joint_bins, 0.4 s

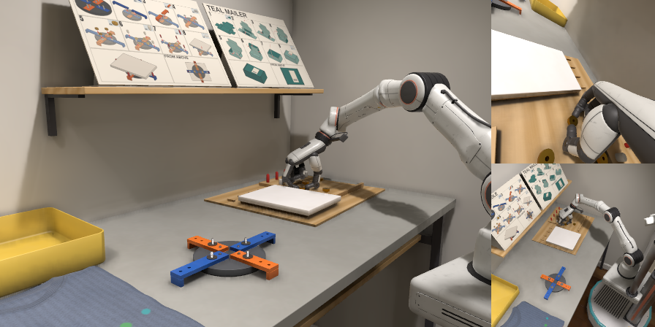R joints 15 49 60 17 79 -112, 775 -58 5, -1 0 -100, 50 87 0, 7, tips 24 46 154, 25 86 156, 9 62 91, -14 59 81, -31 59 74. Torso joints 368. Base. Camera -263 913 358, 81 -56 -18, -57 -82 0

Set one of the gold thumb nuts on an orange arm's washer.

127 122 126 123 136 129 0 128 128 128 128 128 128 128 130 127 127 129 128 128 129 127 128 128 128 128
